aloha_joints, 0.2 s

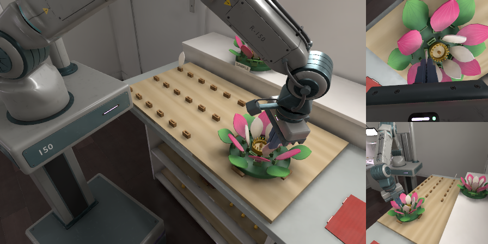R joints -30 56 -9 74 23 57 143, 595 301 112, -15 15 -98, -72 66 22, 1. Torso joints 572. Base. Camera 689 -186 549, -48 61 -63, 79 61 -2
[-0.531, 0.979, -0.161, 1.293, 0.406, 0.993, 2.504, 0.01, 0.572, 0.000, 0.000, 0.000]

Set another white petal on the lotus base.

[-0.531, 0.979, -0.161, 1.295, 0.407, 0.990, 2.503, 0.13, 0.572, 0.000, 0.000, 0.000]
